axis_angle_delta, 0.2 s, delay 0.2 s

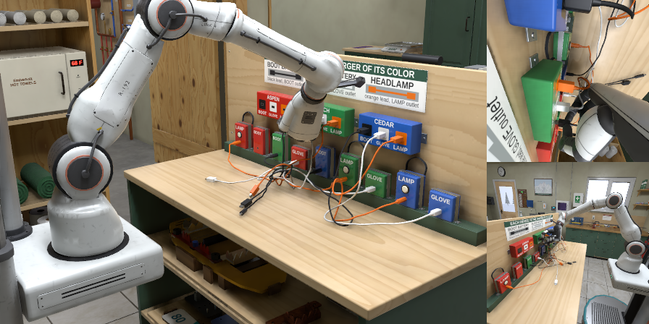R 739 99 204, 43 90 -11, -18 -3 -98, 0, tips 24 51 154, 27 78 158, 9 64 89, -14 61 79, -31 59 72. Base. Camera -312 -1111 570, 55 78 -30, 81 -58 -2

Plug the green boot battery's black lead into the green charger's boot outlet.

position: 0.4 0.0 0.0; rotation: -0.03 -0.70 -0.72 0.7; thumb: 0.4 2.4 -1.3; index: 0.5 -2.5 -1.6; middle: 0.0 0.0 0.0; ring: 0.0 0.0 0.0; little: 0.1 0.0 0.0
